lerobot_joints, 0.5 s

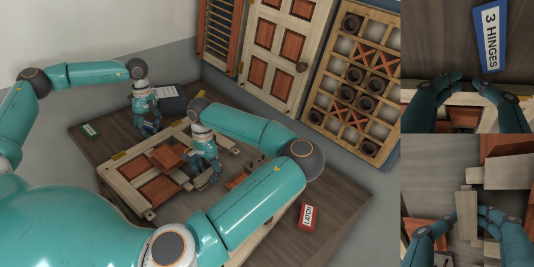R joints 129 67 -88 114 106 -93 6, 447 -175 32, -6 -18 -98, 39 90 -19, 26, tips 0 -22 145, 12 21 145, -12 21 146. L joints 120 55 -79 83 -69 84 33, 558 81 36, -8 -20 -98, 93 -38 0, 18, tips 0 18 146, 12 -17 147, -12 -17 146. Torso joints 371. Base. Camera -165 -346 742, 72 24 -65, 36 -93 6
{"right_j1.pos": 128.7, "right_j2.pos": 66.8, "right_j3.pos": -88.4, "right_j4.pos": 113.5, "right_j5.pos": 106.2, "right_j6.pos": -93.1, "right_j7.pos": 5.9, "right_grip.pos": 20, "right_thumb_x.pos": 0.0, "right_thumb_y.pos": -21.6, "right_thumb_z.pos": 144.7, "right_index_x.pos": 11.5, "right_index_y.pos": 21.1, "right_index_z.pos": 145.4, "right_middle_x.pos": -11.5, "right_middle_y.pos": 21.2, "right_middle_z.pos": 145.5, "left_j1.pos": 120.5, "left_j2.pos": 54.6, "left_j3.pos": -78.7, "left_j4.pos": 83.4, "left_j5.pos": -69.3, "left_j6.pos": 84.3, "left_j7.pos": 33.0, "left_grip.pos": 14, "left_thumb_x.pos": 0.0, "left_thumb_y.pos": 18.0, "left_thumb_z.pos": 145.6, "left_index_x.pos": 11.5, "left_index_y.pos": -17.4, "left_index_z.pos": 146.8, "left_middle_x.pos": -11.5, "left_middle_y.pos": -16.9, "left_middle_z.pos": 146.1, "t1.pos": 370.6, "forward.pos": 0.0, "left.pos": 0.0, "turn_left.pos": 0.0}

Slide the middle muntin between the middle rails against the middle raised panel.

{"right_j1.pos": 128.7, "right_j2.pos": 64.5, "right_j3.pos": -88.2, "right_j4.pos": 111.6, "right_j5.pos": 106.1, "right_j6.pos": -93.2, "right_j7.pos": 6.4, "right_grip.pos": 9, "right_thumb_x.pos": 0.0, "right_thumb_y.pos": 2.1, "right_thumb_z.pos": 134.4, "right_index_x.pos": 11.5, "right_index_y.pos": 3.0, "right_index_z.pos": 139.1, "right_middle_x.pos": -11.5, "right_middle_y.pos": 2.9, "right_middle_z.pos": 139.0, "left_j1.pos": 120.4, "left_j2.pos": 54.6, "left_j3.pos": -78.7, "left_j4.pos": 83.3, "left_j5.pos": -69.2, "left_j6.pos": 84.3, "left_j7.pos": 33.0, "left_grip.pos": 14, "left_thumb_x.pos": 0.0, "left_thumb_y.pos": 17.9, "left_thumb_z.pos": 145.1, "left_index_x.pos": 11.5, "left_index_y.pos": -17.8, "left_index_z.pos": 146.7, "left_middle_x.pos": -11.5, "left_middle_y.pos": -16.9, "left_middle_z.pos": 147.0, "t1.pos": 370.5, "forward.pos": -0.1, "left.pos": -0.2, "turn_left.pos": 0.0}
